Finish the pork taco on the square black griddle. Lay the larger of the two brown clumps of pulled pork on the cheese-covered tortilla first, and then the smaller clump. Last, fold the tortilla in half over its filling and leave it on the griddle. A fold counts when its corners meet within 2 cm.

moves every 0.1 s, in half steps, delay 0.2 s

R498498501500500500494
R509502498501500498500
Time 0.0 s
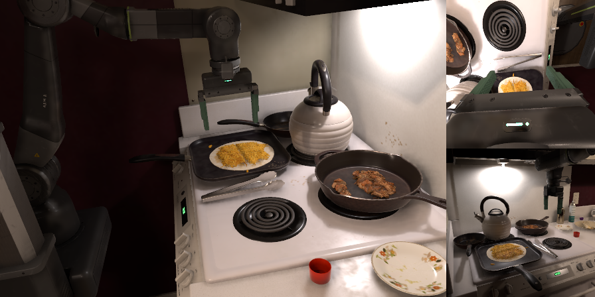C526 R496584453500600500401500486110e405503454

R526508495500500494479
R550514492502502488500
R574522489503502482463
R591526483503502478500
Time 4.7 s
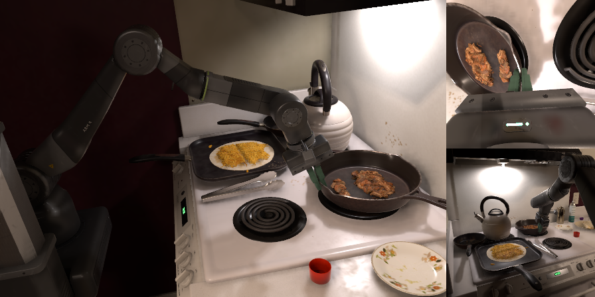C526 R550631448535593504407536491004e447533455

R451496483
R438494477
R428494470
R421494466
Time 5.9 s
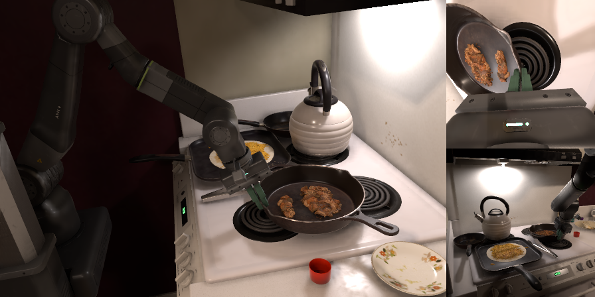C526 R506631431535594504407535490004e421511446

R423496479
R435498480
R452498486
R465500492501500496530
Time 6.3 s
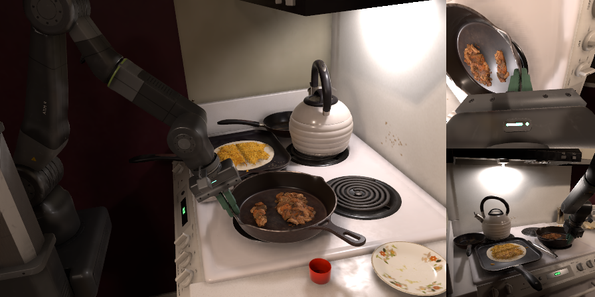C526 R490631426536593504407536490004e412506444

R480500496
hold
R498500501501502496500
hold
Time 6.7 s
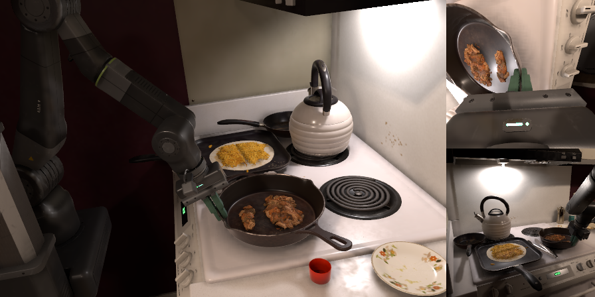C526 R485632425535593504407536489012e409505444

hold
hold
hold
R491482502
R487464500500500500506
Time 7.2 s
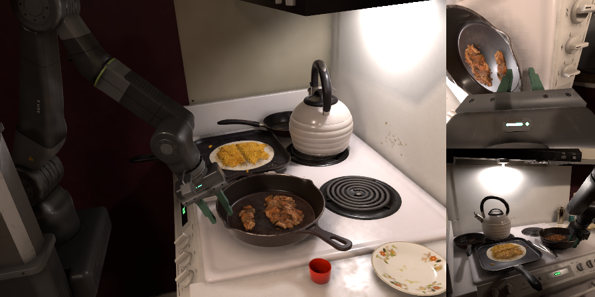C526 R485632425537593504408537490034e409505443

R493444502499500504500
R509434505499498510519
R545454509499498518500
R579482514497498524533
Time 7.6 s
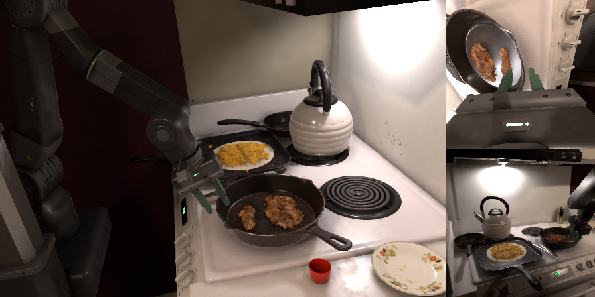C526 R485620425534594504406534490034e401501444

R598496515496498526500
R595496516497498524511
R590496514497498524500
R581496514497498522506
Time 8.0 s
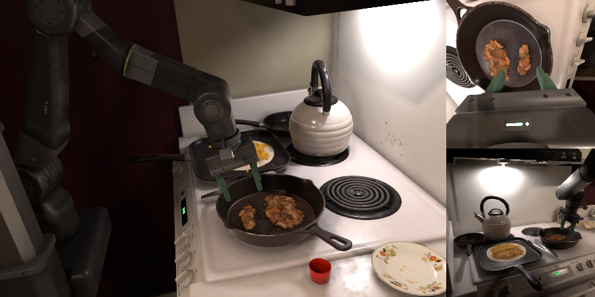C526 R502618427517598502402517488077e414507445

R564498511497498516500
R541496508499498510500
R517496505
R504498501500500500500
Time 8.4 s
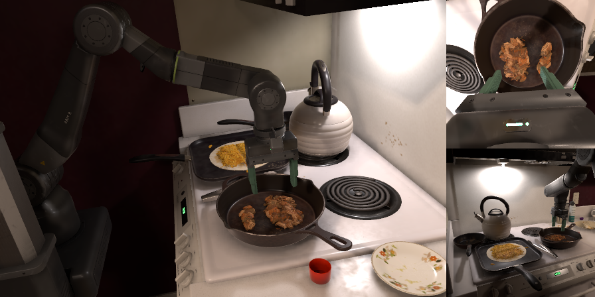C526 R519618430502600500401502486084e433519447

hold
hold
R499514504
R500532506500502500500
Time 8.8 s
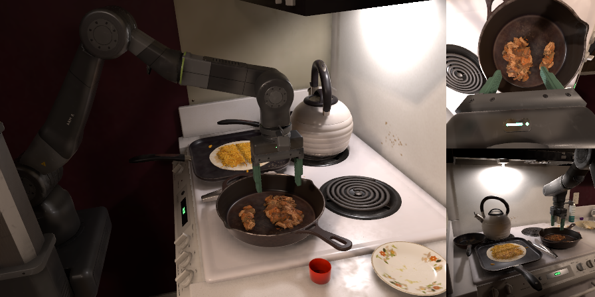C526 R520617430501600500401501486084e436522447

R502550507500504500500
R502558507500504500500
R499556504
R497546503
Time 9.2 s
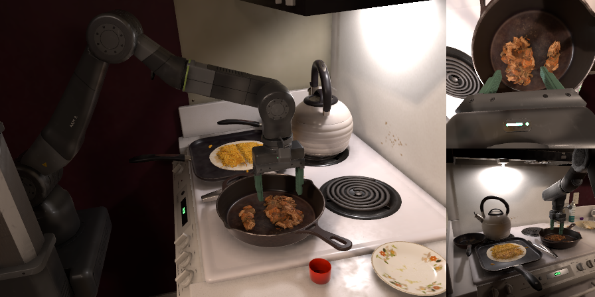C526 R521626431501600500401501488084e439524447

R498534501
R498526501
R498514501
hold
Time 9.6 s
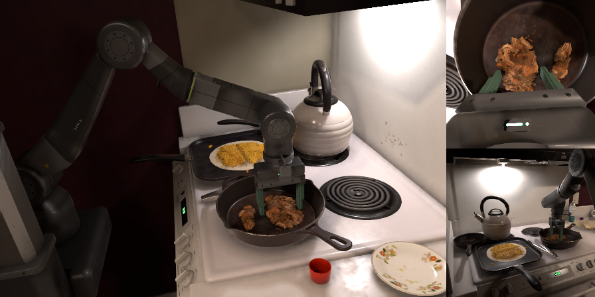C526 R521636431500600501401501489084e443528447

hold
R498502501500500500460
R498502501501500498460
R498502501501500498460
R499502502500500500460
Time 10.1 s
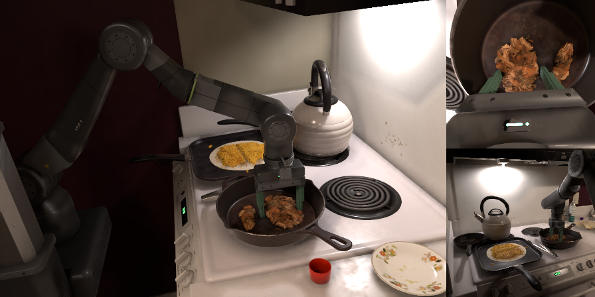C526 R521636431500600500401500489084e444529447

R501502502499500498490
R499502502499500498490
R499502502501500498490
R498502501500500500490
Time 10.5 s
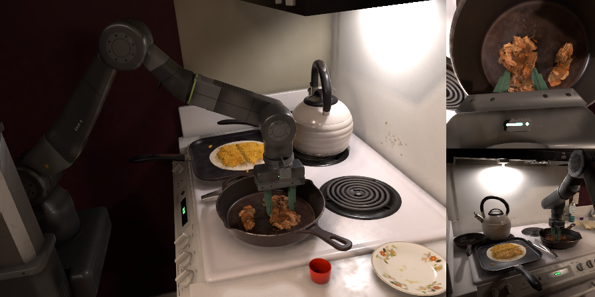C526 R521636431500600500401500489039e443528447

hold
hold
R498502501500500500497
hold
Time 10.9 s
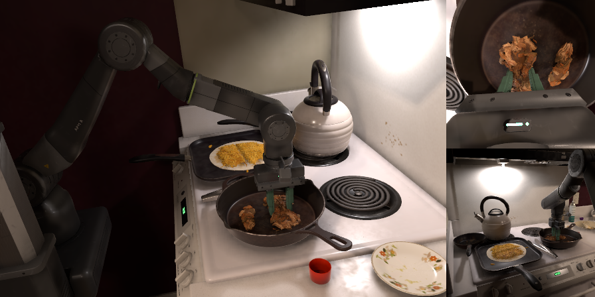C526 R521636431501600500401501489027e443528447

R499496502
R499482502
R498466501
R498454501
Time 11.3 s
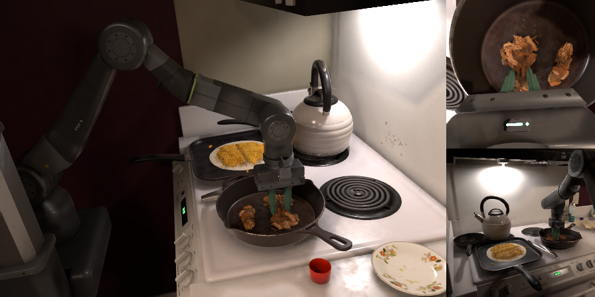C526 R521636431500600500401500489024e443529447

R498446501
R498438501
R498440501
R498454501
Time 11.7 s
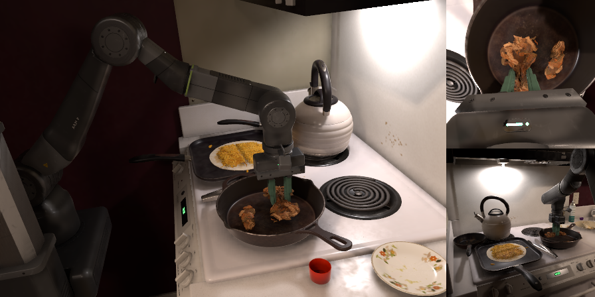C526 R521627431500600500401500489024e440525447

R499472502
R499488502
hold
hold
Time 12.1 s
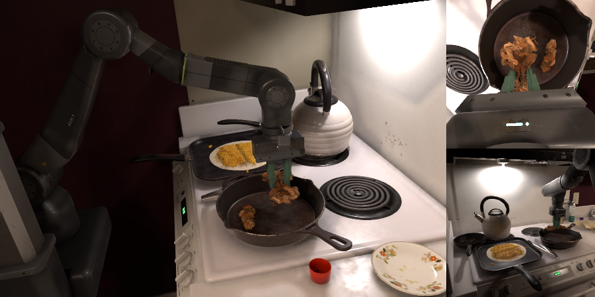C526 R521617431501600500401501489024e437522447

R495498517
R495498536
R494498561501498498500
R493500579500496500500
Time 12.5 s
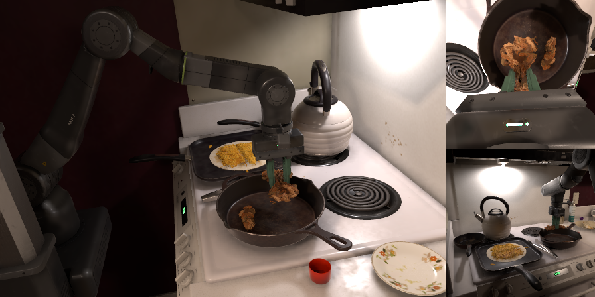C526 R521617434500600500401500489024e436522448

R491498593500496500500
R491498598500496500500
R491498600500496500500
R493500600500496500500
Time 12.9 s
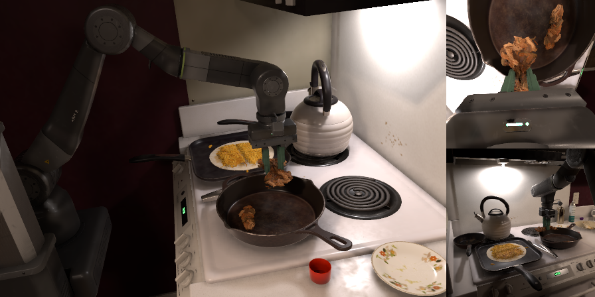C526 R520617451501600500401501486024e435521455

R493500600500496500500
R491498598500496500500
R491498598502496499500
R491500598502496499500
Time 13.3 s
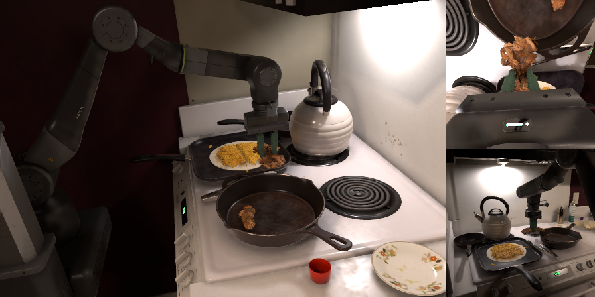C526 R518617476500600499402500483024e433522468

R491500598500496500500
R493500600500496500500
R493500600500496500500
R492500596502496501500
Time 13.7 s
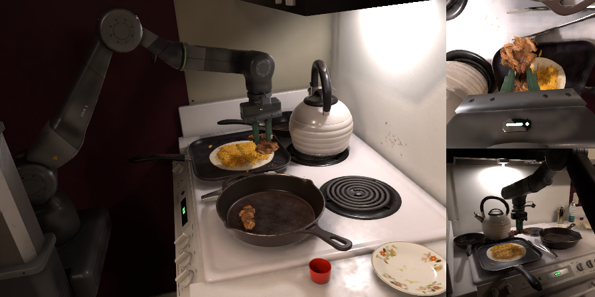C526 R517618495501600500402501480024e433524475

R494506590502496501500
R493514579500496500500
R493524550
R497528518
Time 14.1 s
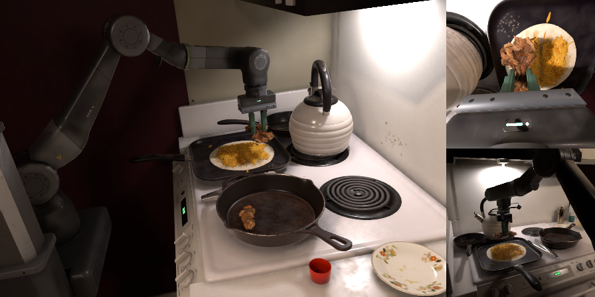C526 R516619516500600500403500477024e433528486

R500518500
hold
hold
hold
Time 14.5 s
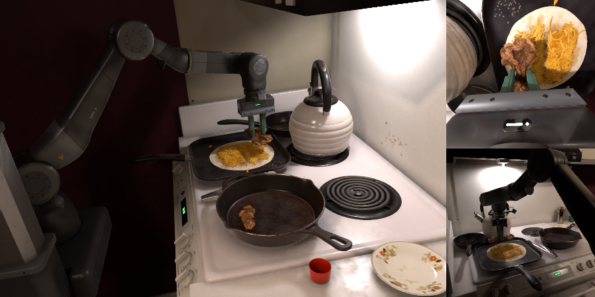C526 R516624521500600500403500477024e434532490

hold
hold
R497498497
R497498495
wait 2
R498498499
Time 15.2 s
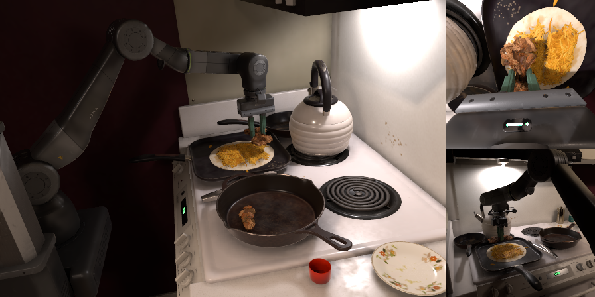C526 R516624520501600500403500477024e434532490

R498500499
R499510498
R501520496
R502528494
R502532494
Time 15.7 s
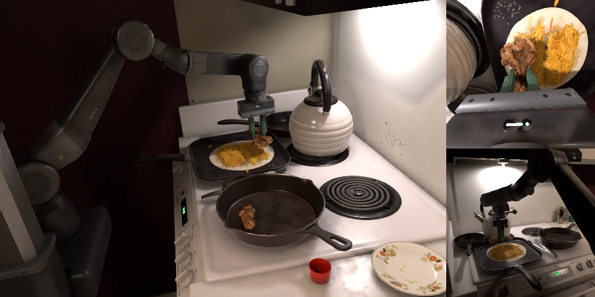C526 R516625520501600500403501477024e435532490

R499528496
R499522498501500498524
R498510499
R498502499500500500500
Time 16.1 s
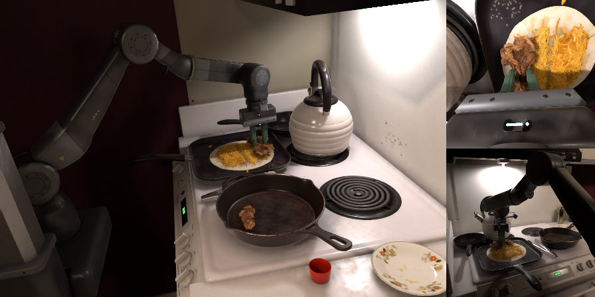C526 R517632519501600500403500477024e437534490

hold
hold
hold
hold
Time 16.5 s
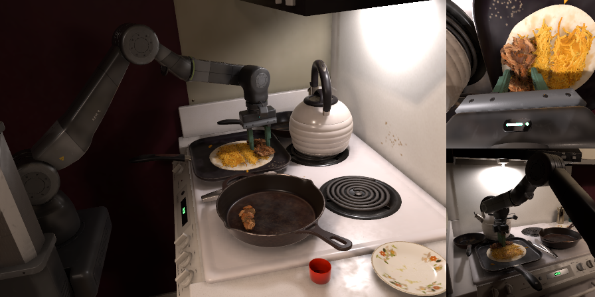C526 R517633519501600500403501477048e437535490

hold
R498482499
R497462497
R497438491499500502500
R494428477499502502500
R488440448499504502500
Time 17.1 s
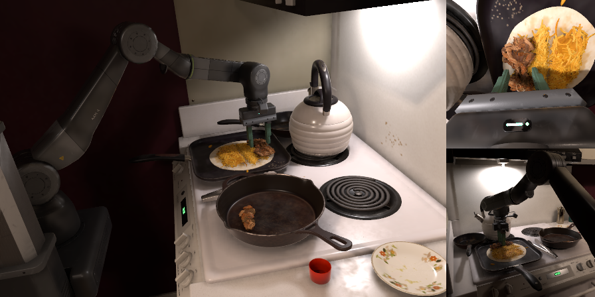C526 R517629519501600500403501477048e436533490

R482464420499506502500
R481484402500508500500
R480496400500508500497
R479500402500506500500
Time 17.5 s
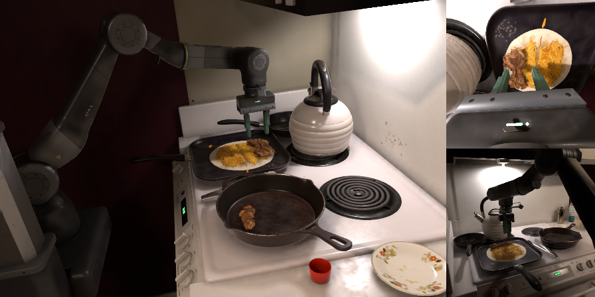C526 R515617508499600500402499479048e432526483

R481500402500506500500
R479498402500508500500
R479498402500508500500
R479500402498508499500
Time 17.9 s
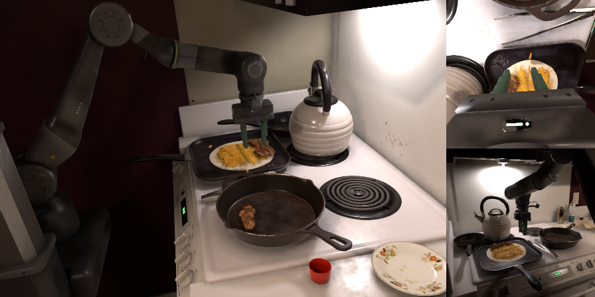C526 R511617486500600500401500485045e428519472

R482500401498506499500
R479500402498506499500
R479498402501508498497
R479500402500508500500
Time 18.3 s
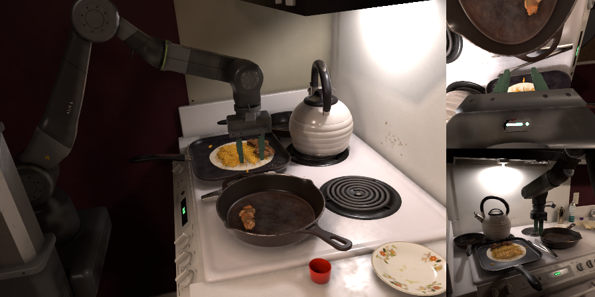C526 R506617464500600500400500490045e425514461

R481500404498508499500
R482500409498506499500
R481500417500506500500
R486500435500506500500
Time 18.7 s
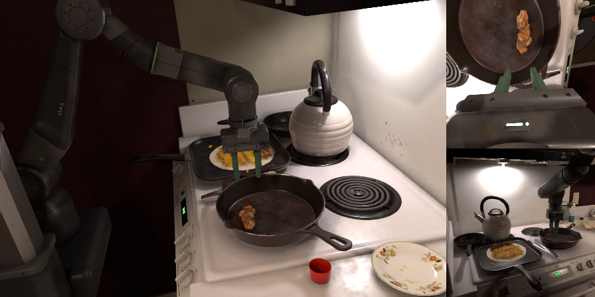C526 R503617443501600500400501496042e422512452

R490498457
R494498479
R497498497498500499500
hold
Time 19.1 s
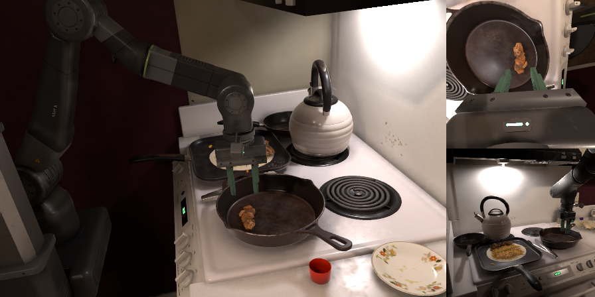C526 R500618428501600501400501500042e422511446

hold
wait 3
R497500503
hold
hold
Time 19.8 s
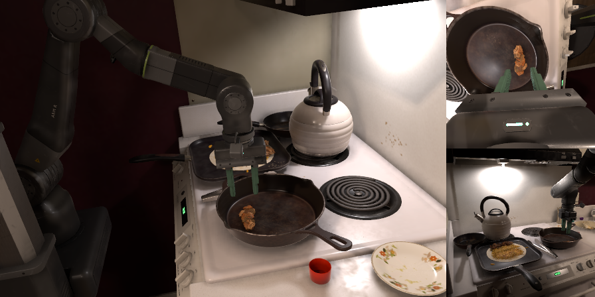C526 R500618427501600500400501500042e422511446

hold
R497512503500502500500
R496530505500504500500
R498546506500504500500
R499556504500504500500
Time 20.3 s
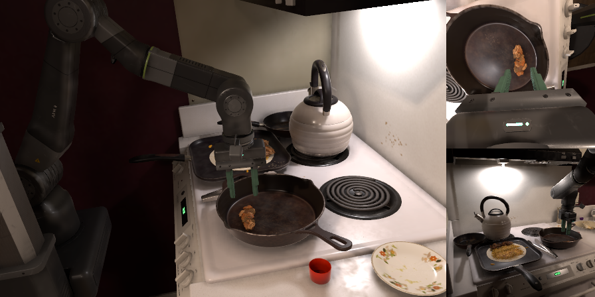C526 R499620427501600500400501501042e422511446

R498556501
R496548501
R498534501
R498524501
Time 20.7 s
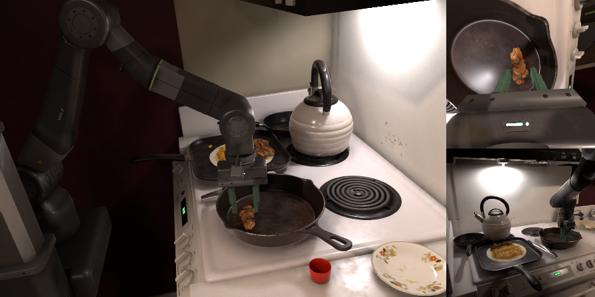C526 R499633428500600500400500503042e429516446

R498512501
hold
R498500501501502498466
hold
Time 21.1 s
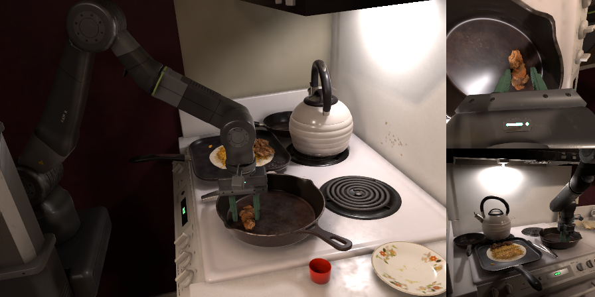C526 R499636428500600500400500503042e431517446

R499500502500500500500
hold
hold
hold
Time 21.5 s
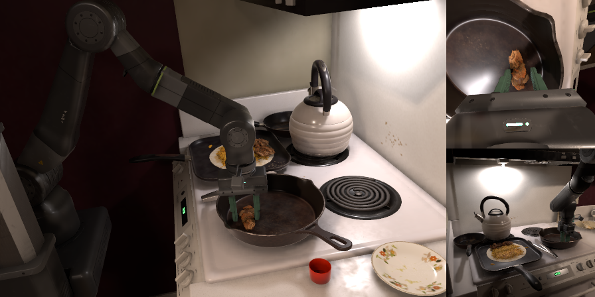C526 R499636428500600500400500504034e431517446

R498500501
hold
R498498501
R498488501
R498474501
R498460501
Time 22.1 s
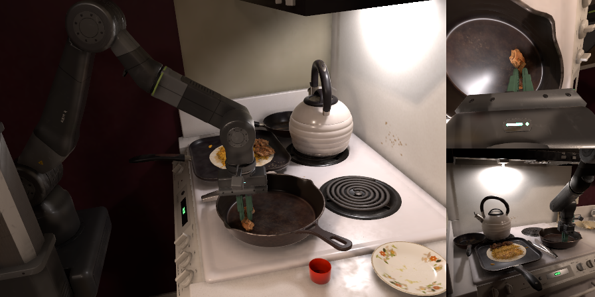C526 R499636428501600500400501504007e431517446

R498452501
R499444502
R499438502
R498448501
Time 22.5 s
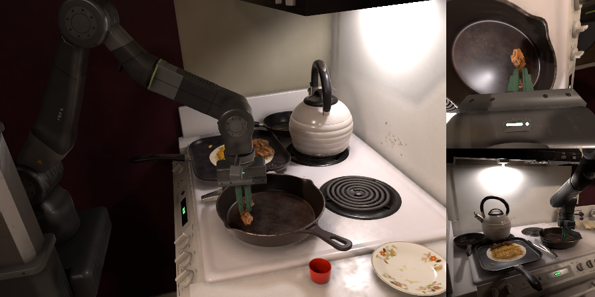C526 R499627428501600500400501504006e425513446

R498462501
R498482501
R498494501
hold
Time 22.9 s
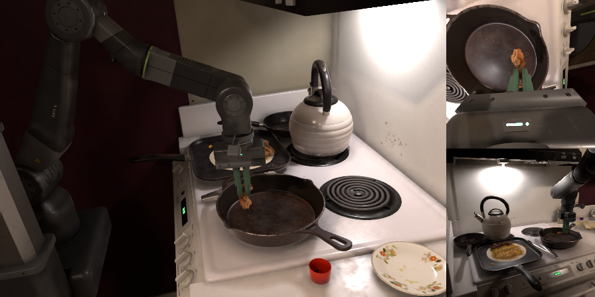C526 R499618428501600500400501504006e421511446

hold
R501498519498498499500
R502498540498496499500
R504500564500494500500
R505500581500494500500
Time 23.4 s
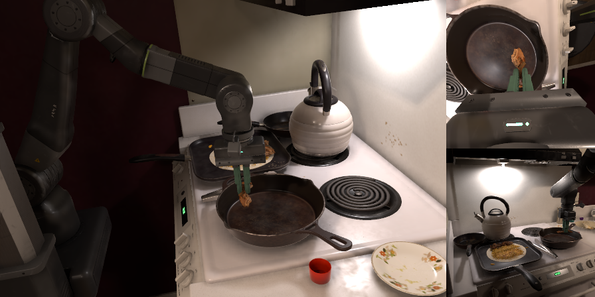C526 R500617430501600500400501502006e421511448

R507500594500492500500
R507498602500492500500
R509498603500492500500
R509500603502490499500
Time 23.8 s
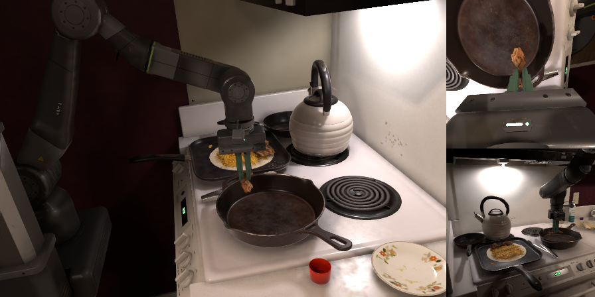C526 R501617446501600500400501498006e421511454

R509502601502490499500
R507500600500492500500
R507498602500492500500
R509498603502492501500
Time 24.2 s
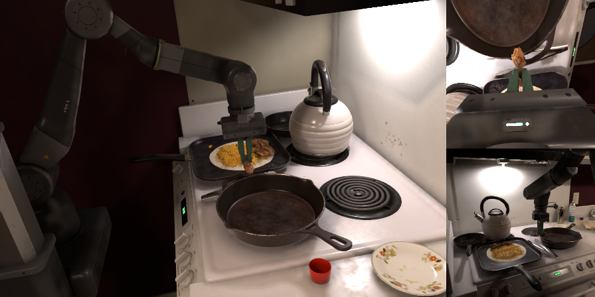C526 R504618469501600500400501491006e422513463

R509500601502490501500
R510500599500490500500
R507500600501492498500
R508506598501492498500
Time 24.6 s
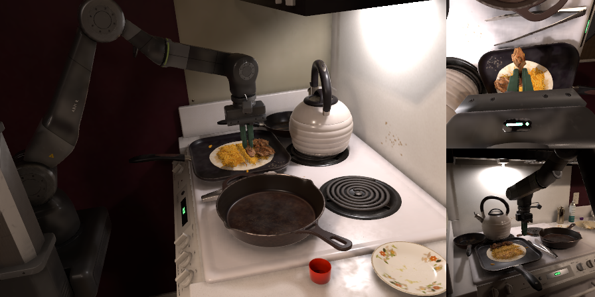C526 R506618491500600500401500484006e425517473

R507520588502492501500
R506538571502494501500
R503550539
R498554512
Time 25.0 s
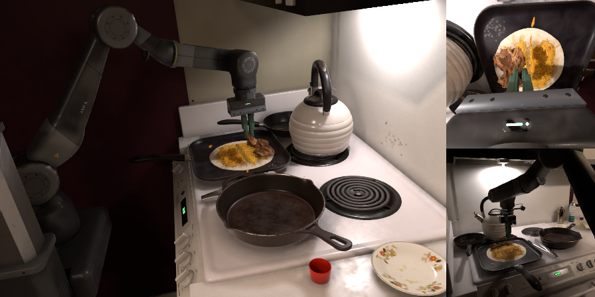C526 R508620513501600500402500478006e428523484

R496546499
R497532497501500498514
R492516498
R487504496
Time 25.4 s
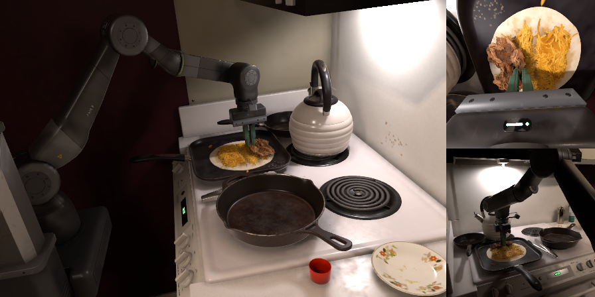C526 R509631518500600500403500477006e431529489

hold
hold
R498498499
hold
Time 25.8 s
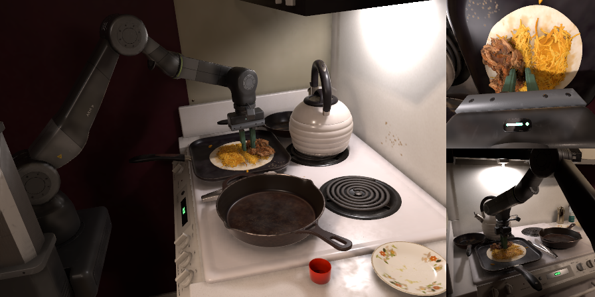C526 R507633518501600500403501477020e431528489

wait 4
R499498496
hold
hold
hold
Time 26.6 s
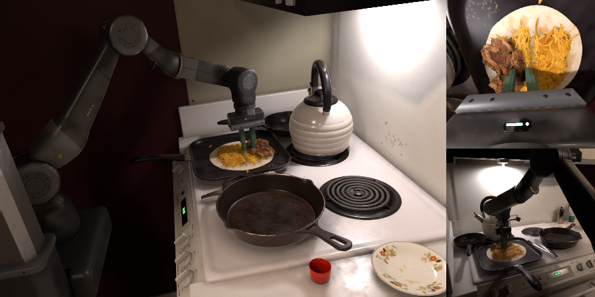C526 R507633517501600500403501477020e431528489

R496484499499500502500
R492470498499500502504
R471466491
R446472486501500498510
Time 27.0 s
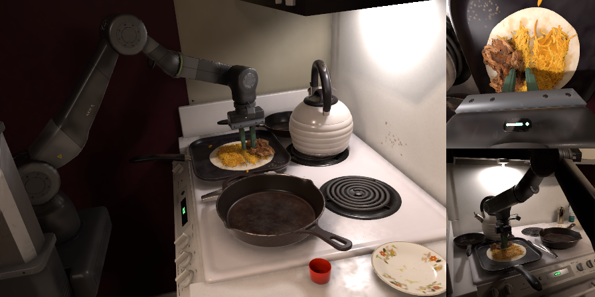C526 R507631517500600500403500477020e431528489

R426482482501500496500
R414494480501500496505
R415500478501500496500
R422500481501500496500
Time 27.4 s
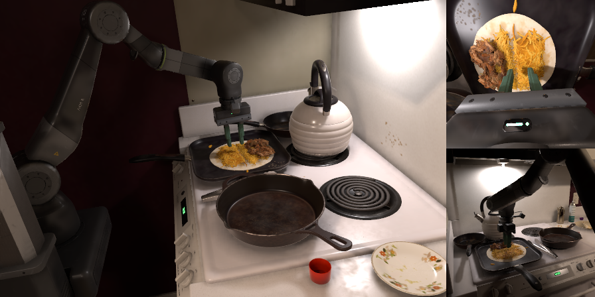C526 R494626514502600500403502477035e422519485

R442498485
R461498490501500498500
R480500496
R492500498500500500503
